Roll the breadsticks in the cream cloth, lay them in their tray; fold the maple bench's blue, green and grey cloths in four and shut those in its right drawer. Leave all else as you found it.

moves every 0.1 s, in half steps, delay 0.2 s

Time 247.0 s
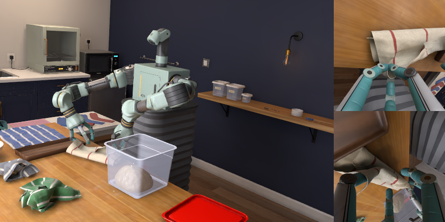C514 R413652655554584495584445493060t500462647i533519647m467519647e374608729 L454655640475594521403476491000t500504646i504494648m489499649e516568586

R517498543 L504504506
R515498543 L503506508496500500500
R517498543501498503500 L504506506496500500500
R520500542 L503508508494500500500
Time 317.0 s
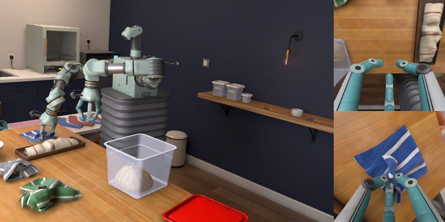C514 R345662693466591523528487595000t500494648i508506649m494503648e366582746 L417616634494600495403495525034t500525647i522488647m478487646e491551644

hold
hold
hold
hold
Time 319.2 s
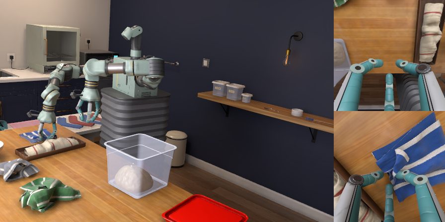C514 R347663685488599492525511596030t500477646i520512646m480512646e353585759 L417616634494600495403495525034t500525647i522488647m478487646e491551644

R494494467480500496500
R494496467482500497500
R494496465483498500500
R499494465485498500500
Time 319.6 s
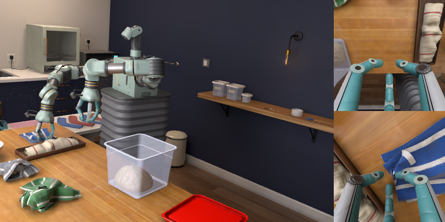C514 R346662680491598480525521594030t500477646i520512646m480512646e352587760 L417616634494600495403495525034t500525647i522488647m478487646e491551644

R501492466488500504500
R504488467489500506500
R505484470491500507500
R507478477493500506500
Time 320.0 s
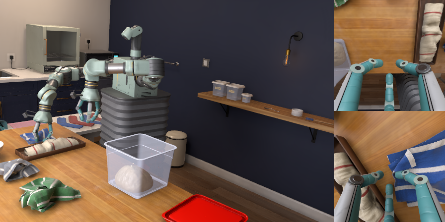C514 R346662673491596473524529593030t500477646i520512646m480512646e354589758 L417616634494600495403495525034t500525647i522488647m478487646e491551644

R506468490498500506500
R506456502502498505500
R507440514508496507500
R507428520514494508500
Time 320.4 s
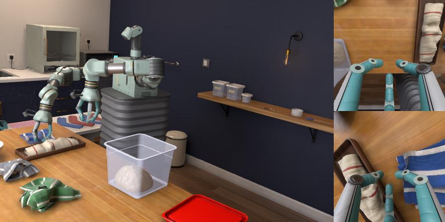C514 R346658669488595470523532592030t500477646i520512646m480512646e355586757 L417616634494600495403495525034t500525647i522488647m478487646e491551644

R509422525516494508500
R511422526518492509500
R509430525516494508500
R508442523513494505500
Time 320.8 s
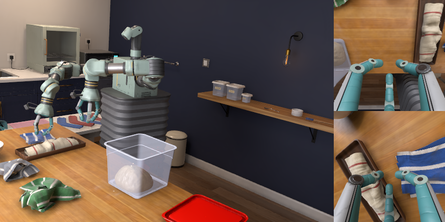C514 R347648672484596476519527594030t500477646i520512646m480512646e355576756 L417616634494600495403495525034t500525647i522488647m478487646e491551644

R504462517509496504500
hold
hold
hold
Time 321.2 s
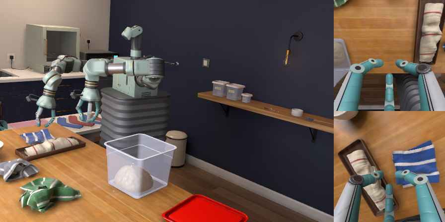C514 R348639675482597482515521597030t500477646i520512646m480512646e356570756 L417616634494600495403495525034t500525647i522488647m478487646e491551644

hold
R496492509499500502500t500499500i501500500m499501500 L496498520
R492490516499500504500 L492498536500502500500
R485484522498500506500 L484498556
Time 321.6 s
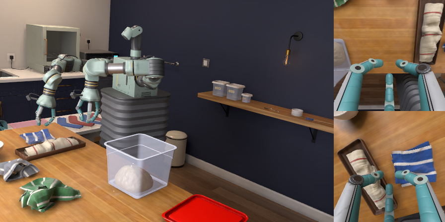C514 R348639675481597482515520597031t500476646i520512646m480512646e356570756 L417616634494600495403495525034t500525647i522488647m478487646e491551644

R478484528497500507500 L481498570500504500500
R475480531497500507500 L478498584500504500500
R471478536496500509500 L474498593500506500500
R470474538496498511500 L472498603502506501500
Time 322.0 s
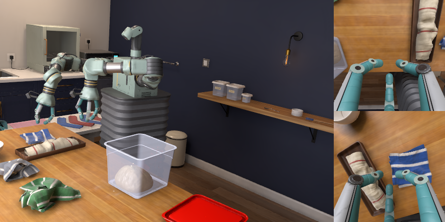C514 R345637678478596481514522596032t500476647i521512646m479512646e353568759 L414616643494600495404495527034t500525647i522488647m478487646e488550644

R467474541497498512500 L469500610502508501500
R463474544497498512500 L466500618502508501500
R461472545497498512500e475488542 L465500622502508501500
R460470547497498514500 L465500626502508501500
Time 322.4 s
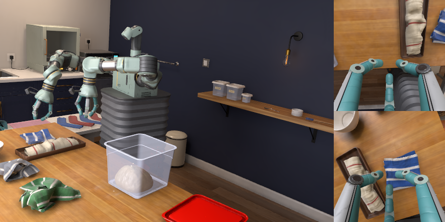C514 R339633684472594479512525596032t500476647i521512646m479512646e349564766 L409617660493600495405495531034t500525647i522488647m478487646e480548645

R460470547497498514500 L464500630502508501500e411484523
R459470548497498514500 L463500632502508501500e405482529
R459470548495500513500 L465500632502508501500
R459470548495500513500 L466500629502508501500
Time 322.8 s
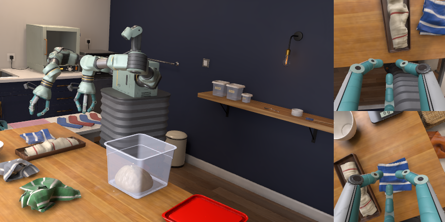C514 R332629691466591477509527596032t500476647i521512646m479512646e344561773 L402617680493600496406495535034t500525647i522488647m478487646e466546648

R460470547497498514500 L465500626502508501500
R461472543497498514500 L467500620502508501500
R464474542497498512500t500499500i501501500m499500500 L467500616502506501500
R467474539497500512500 L470500609501506503500
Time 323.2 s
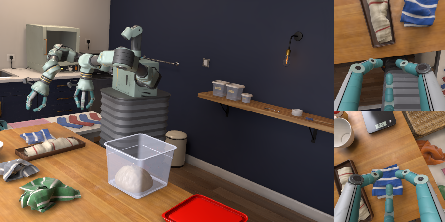C514 R325624697459588475506530595032t500476647i521512646m479512646e341557781 L396617700493600497408494539034t500525647i522488647m478487646e450544654

R471476536497500512500 L473500601501506503500
R472478532498500510500 L477500590502506501500
R476482529499498508500 L480498578502506501500
R480482522497498507500 L483498564
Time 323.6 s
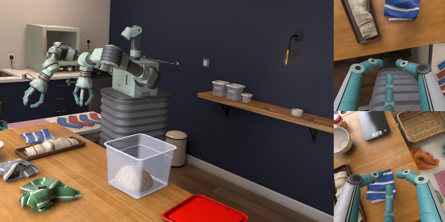C514 R319621703454584473504532595034t500475647i522513646m478512646e339555787 L391618716492600498409493542034t500525647i522488647m478487646e436543663

R486486518 L486498551
R493490512499500504500 L494498532
hold
L502498505
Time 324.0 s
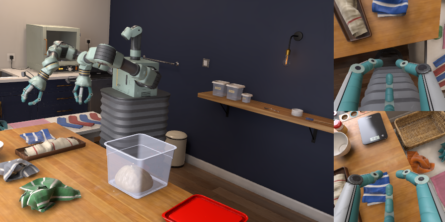C514 R316619706451583472502534594034t500475647i522513646m478512646e338554791 L388618725492600498410493543034t500525647i522488647m478487646e429543669

hold
hold
hold
hold
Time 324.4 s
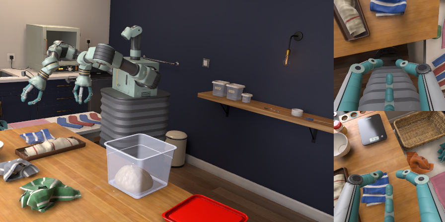C514 R316619706451582472502533594034t500475647i522513646m478512646e338554792 L387618726492600499410493543034t500525647i522488647m478487646e429543669

R503498499 L504498500
hold
R505498498
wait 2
L502498501
hold
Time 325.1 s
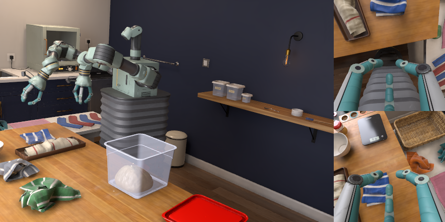C514 R316619706451582472502533594034t500475647i522513646m478512646e338554791 L388618725492600499410493543034t500525647i522488647m478487646e429543669

B501502503
B503509513
B507519527
R506498491 B510530542
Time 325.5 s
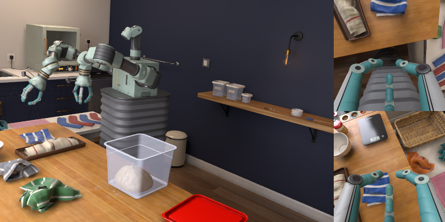C514 R317619704452582471500534594034t500475647i522513646m478512646e338554788 L388618724492600498410494542034t500525647i522488647m478487646e431543667

B513539554
L510500487 B514546564
B516551570
B516554574
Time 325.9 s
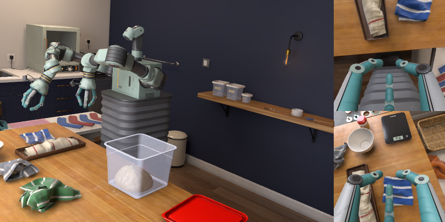C514 R336619666457583464486533593034t500475647i522513646m478512646e345554753 L403618697492600497404493528034t500525647i522488647m478487646e455543647

B516554575
B515552573
B514547567
B513541558
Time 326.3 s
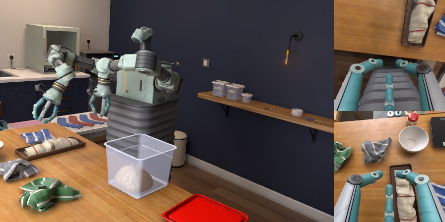C514 R373619619465583456466533588034t500475647i522513646m478512646e362554707 L432618664493600496400493506034t500525647i522488647m478487646e492543628

B511534548
B508525535
B505514520
hold
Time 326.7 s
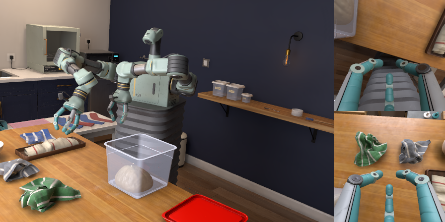C514 R404619593472583451454533582034t500475647i522513646m478512646e379554679 L456618646493600495401493492034t500525647i522488647m478487646e519543619

hold
hold
hold
hold
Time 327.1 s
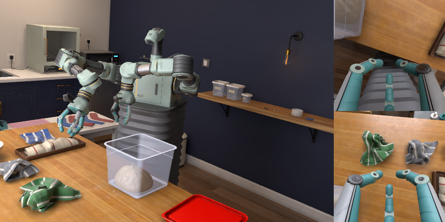C514 R404619593473582450453534582034t500475647i522513646m478512646e380554677 L456618646494600494401493491034t500525647i522488647m478487646e521543619

hold
hold
hold
hold
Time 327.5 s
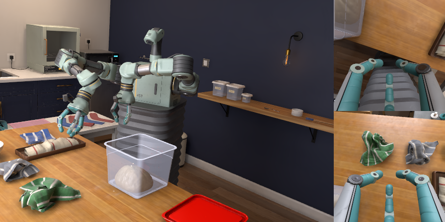C514 R406619591473582451453533582034t500475647i522513646m478512646e380554676 L457618645494600495401493491034t500525647i522488647m478487646e521543618

hold
R499498504 B500500501
R497498503 L499498502 B500500503
R493498506500502500500 L497498501500502500500 B499499505
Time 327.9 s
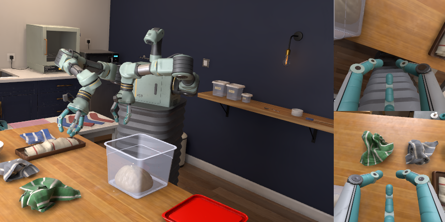C514 R405619592473582450453533582034t500475647i522513646m478512646e380554676 L457618646494600494401493491034t500525647i522488647m478487646e521543618

R489498511500504500500 L495498502500504500500 B499499507
R483496515500506500500 L490498504500506500500 B499499509
R476496516500506500500 L486498507500506500500 B499499512
R472496517500506500500 L484498507500506500500 B499498514
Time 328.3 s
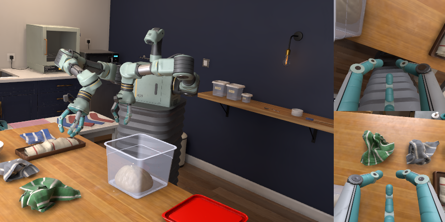C514 R406619592473582450452533581034t500475647i522513646m478512646e380554675 L457618645494600494401493490034t500525647i522488647m478487646e522543620

R468498520500508500500 L483498506500508500500 B499498515
R465498523500508500500 L480498507500508500500 B498497517
R460498525500510500500 L477498508500510500500 B498497519
R458496529500510500500 L475498509499510502500 B498497520
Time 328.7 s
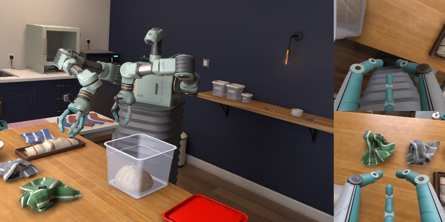C514 R407619591473583450452533581034t500475647i522513646m478512646e379554674 L457618645494600495401494490034t500525647i522488647m478487646e524543622

R454496529500512500500 L473496509499512502500 B498497521
R451496530500512500500 L474498507499512502500 B498497522
R451496532499512502500 L471498508500512500500 B498497523
R449498531499512502500 L471498508500512500500 B498497524
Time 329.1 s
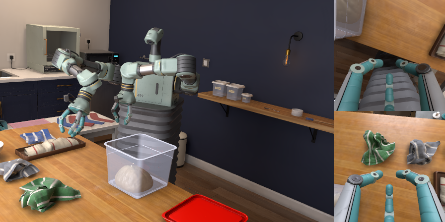C514 R407619591474583450452533581034t500475647i522513646m478512646e377553672 L457618645494600494401493490034t500525647i522488647m478487646e526544626

R449498531500512500500 L470498510500512500500 B498497524
R448498533500514500500 L470496510500512500500 B498497524
R446496532500514500500 L470498510500512500500 B497497524
R448496533500514500500 L470498510500514500500 B497497524
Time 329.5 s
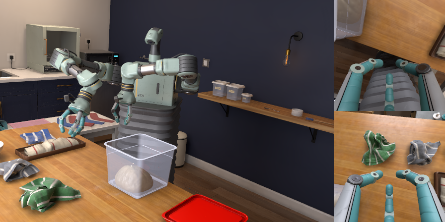C514 R407619591474582450452534581034t500475647i522513646m478512646e375553670 L458618645494600494401493489034t500525647i522488647m478487646e527544631

R448496533500512500500 L472498510499512502500 B498497524
R451496532500512500500 L472496510499512502500 B498496523
R451498530502512501500 L473498509500512500500 B498496522
R454498529502512501500 L473498509500512500500 B498497521
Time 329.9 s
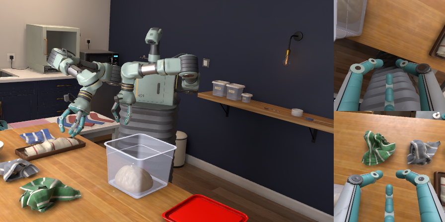C514 R407619591474582450452534581034t500475647i522513646m478512646e373553668 L458618645494600494401493489034t500525647i522488647m478487646e529544635

R457498528500512500500 L475498509500512500500 B498498520
R462496526499510502500 L478498506499510502500 B498498518
R464496525499510502500 L480496507499508502500 B499498517
R468496522499508502500 L483498506500508500500 B499498515
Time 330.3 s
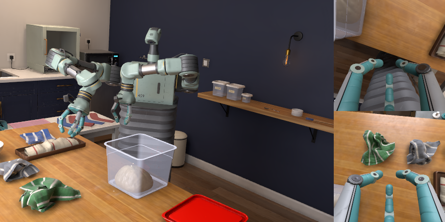C514 R407619591473583450452533581034t500475647i522513646m478512646e372553667 L457618645494600495401493490034t500525647i522488647m478487646e529544639

R469498518500508500500 L483498504500508500500 B499498513
R474498516500506500500 L485498505 B499498511
R479496515 L489498506500506500500 B499499509
R484496513500504500500 L493496506 B499499507
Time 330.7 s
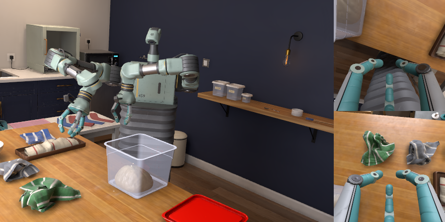C514 R406619591473582450452533581034t500475647i522513646m478512646e371553666 L457618645494600495401493490034t500525647i522488647m478487646e529544642

R492496510 L498496506 B499499505
R497496507
L499498502
hold
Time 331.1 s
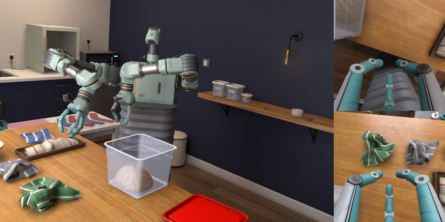C514 R406619592473582450452533581034t500475647i522513646m478512646e370553666 L457618645494600495401493490034t500525647i522488647m478487646e529544643

hold
hold
hold
R503498503 L503498503
R503508503e501514496 L503508503e498514499
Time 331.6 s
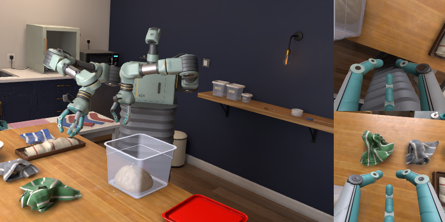C514 R406619592473582450453533581034t500475647i522513646m478512646e370553666 L457618645494600495401493490034t500525647i522488647m478487646e529545643

R501526503e501532496 L503526503e498532499
R501546503e501550496 L503548503e499552497
R501560503e502564494 L502562501e499564497
R502562501e502566494 L502564501e499566497
R504558501e502564494 L502558501e499562497
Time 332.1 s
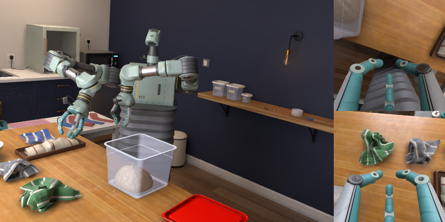C514 R405624592473582450453533581034t500475647i522513646m478512646e370559666 L457623645494600495401493490034t500525647i522488647m478487646e529551643

R503550503e503556497 L503550503e498558499
R503540503e503552499 L503542503e499552502
R503526503e503538499 L503526503e501538503
hold
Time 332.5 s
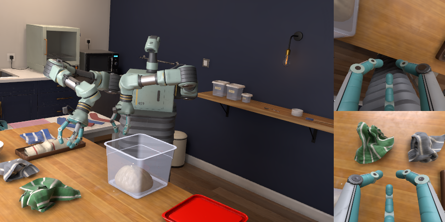C514 R405634592473582450453533581034t500475647i522513646m478512646e370569666 L457633645494600495401493490034t500525647i522488647m478487646e529560643

hold
hold
hold
hold
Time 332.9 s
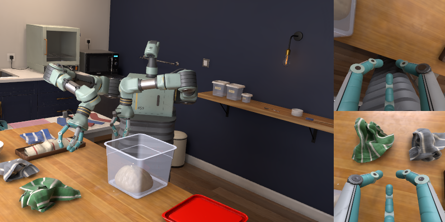C514 R406636592473582450453533581034t500475647i522513646m478512646e370571666 L457636645494600495401493490034t500525647i522488647m478487646e529562643

R494502493499496502500t500499500i501500500m499501500
R484504485501490503500t500498500i502501500m498501500
R474508474501482503500
R468512468502476505500t500498500i502501500m498501500
R462514459502474505500
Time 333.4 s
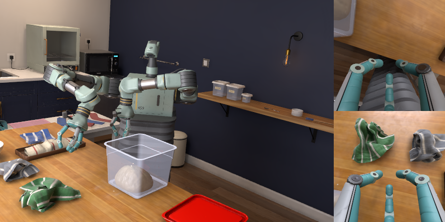C514 R404637590474582450450533580037t500473647i523513646m477513647e369572666 L457636645494600495401493490034t500525647i522488647m478487646e529562643

R458516455502472507500t500498500i502501500m498501500
R455516452500470506500
R453518451499470508500t500498500i502501500m498501500
R455520452499470508500
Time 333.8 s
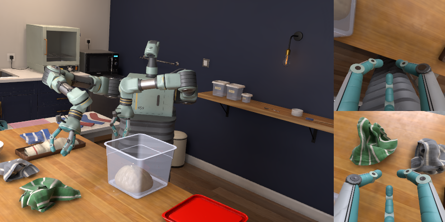C514 R398640583479582448438530572041t500471647i525514646m475514647e366576667 L457636645494600495401493490034t500525647i522488647m478487646e529562643

R456520453497474507500t500498500i501501500m499501500
R458522455498476506500t500499500
R459524456498478506500t500499500i501501500m499501500
R458528453498480506500
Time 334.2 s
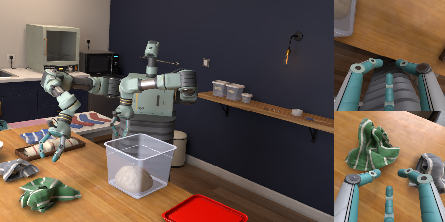C514 R391643575484581444426528561045t500469647i526515646m474515647e365580667 L457636645494600495401493490034t500525647i522488647m478487646e529562643

R458530453498480506500t500499500
R458532453496482505500
R459534456496482505500t500499500i501500500m499500500
R462534459496484505500
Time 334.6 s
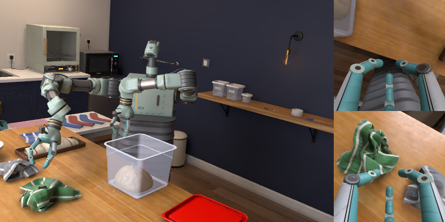C514 R384649567488581442419526552047t500468647i527516646m473516647e366585665 L457636645494600495401493490034t500525647i522488647m478487646e529562643

R467530463496486505500t500499500i501501500m499501500
R473524470497490503500
R479518477497492503500
R488510487
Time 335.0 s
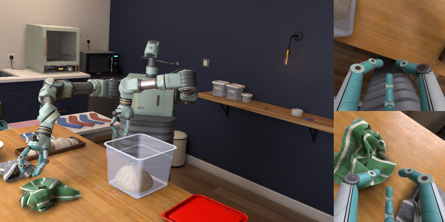C514 R378654559492580440414525544049t500467647i528516646m472516647e368591662 L457636645494600495401493490034t500525647i522488647m478487646e529562643

hold
hold
hold
hold
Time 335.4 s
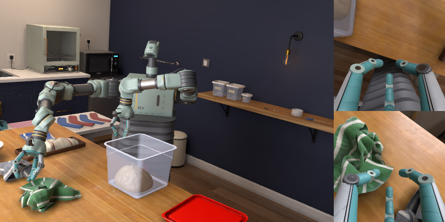C514 R375657557493579439412524542049t500467647i528517647m472517647e369593661 L457636645494600495401493490034t500525647i522488647m478487646e529562643

hold
R503496503
R506496502
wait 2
R505494504
hold
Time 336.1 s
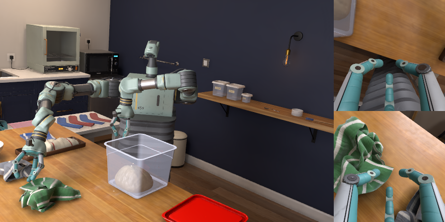C514 R376657556493579439412524542049t500467647i528517647m472517647e370593661 L457636645494600495401493490034t500525647i522488647m478487646e529562643

hold
hold
R505504504
R509512504
R511518504
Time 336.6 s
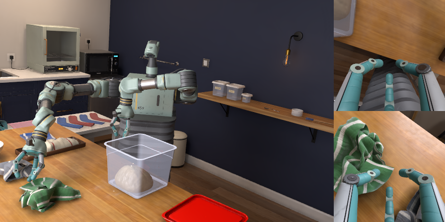C514 R376656557493579439412524542050t500467647i528517647m472517647e370593661 L457636645494600495401493490034t500525647i522488647m478487646e529562643

R512518503
R510512496
R510504487
R508498480
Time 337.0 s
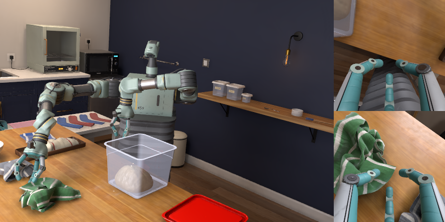C514 R377660556493579439412524542050t500467647i528517647m472517647e370595660 L457636645494600495401493490034t500525647i522488647m478487646e529562643

R507496477
R505496476
R505496476
R505496476
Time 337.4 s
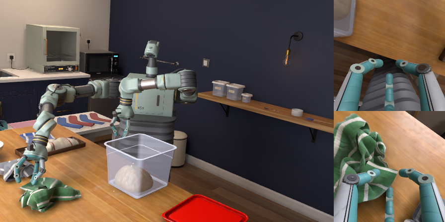C514 R378660552493579439412524542050t500467647i528517647m472517647e374596657 L457636645494600495401493490034t500525647i522488647m478487646e529562643

R505496476
R506496474
R505496476t500502500i498498500m502499500
R505496487502500501500t500504499i496497499m505497499
